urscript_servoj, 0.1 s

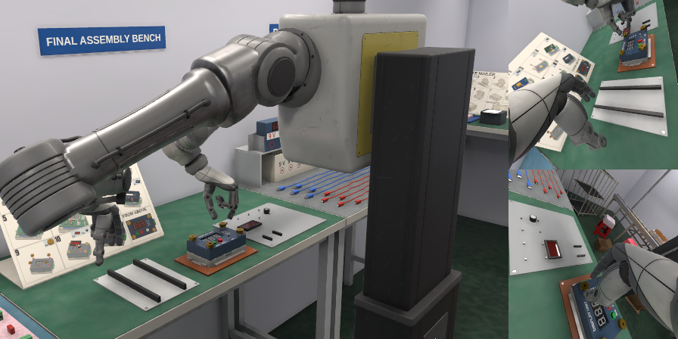R joints 75 22 -94 99 102 -94 -131, 451 -39 898, -1 1 -100, -73 -68 0, 14, tips 15 30 134, 16 72 135, 7 47 80, -11 43 71. L joints 8 73 -40 128 55 -40 2, 461 313 914, 0 0 -100, -64 77 0, 84, tips 11 -1 133, 26 -101 135, 7 -101 135, -11 -43 71. Torso joints 845. Base. Camera -497 898 1418, 64 -72 -28, -75 -66 0
servoj([1.3146, 0.3774, -1.6382, 1.7350, 1.7780, -1.6343, -2.2910]) # right
rq_move(222) # right
set_thumb([0.015, 0.030, 0.134]) # right
set_index([0.016, 0.072, 0.135]) # right
set_middle([0.007, 0.047, 0.080]) # right
set_ring([-0.011, 0.043, 0.071]) # right
servoj([0.1417, 1.2721, -0.6926, 2.2361, 0.9617, -0.7050, 0.0356]) # left
rq_move(49) # left
set_thumb([0.011, -0.001, 0.133]) # left
set_index([0.026, -0.101, 0.135]) # left
set_middle([0.007, -0.101, 0.135]) # left
set_ring([-0.011, -0.043, 0.071]) # left
set_torso([0.845])
set_base([0.000, 0.000, 0.0000])

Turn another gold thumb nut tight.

servoj([1.3157, 0.3742, -1.6489, 1.7385, 1.7637, -1.6408, -2.3065]) # right
rq_move(221) # right
set_thumb([0.015, 0.029, 0.134]) # right
set_ring([-0.011, -0.043, 0.072]) # left
set_base([0.000, 0.000, -0.0001])
